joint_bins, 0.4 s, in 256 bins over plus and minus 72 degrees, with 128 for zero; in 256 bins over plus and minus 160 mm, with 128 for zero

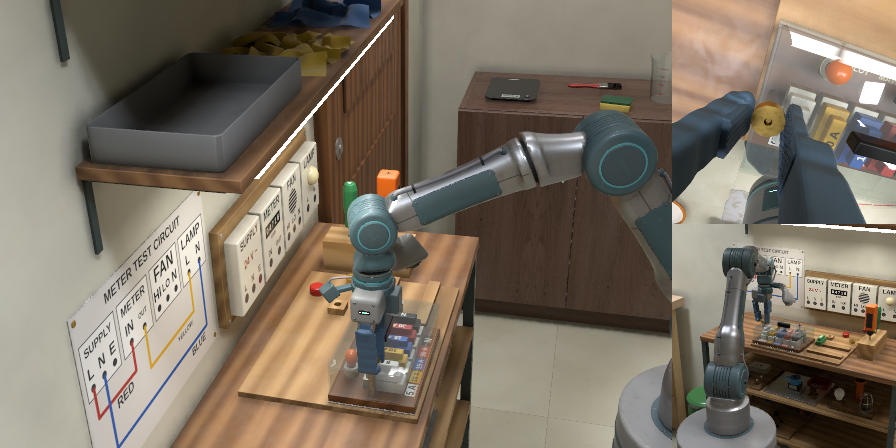R joints 2 26 85 0 68 -162, 610 -23 101, 0 -1 -100, -34 -94 1, 26. Torso joints 26. Base. Camera 740 1211 984, -5 -89 -45, -100 8 -4

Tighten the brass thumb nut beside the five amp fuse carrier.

126 126 131 128 127 215 57 128 128 128 128
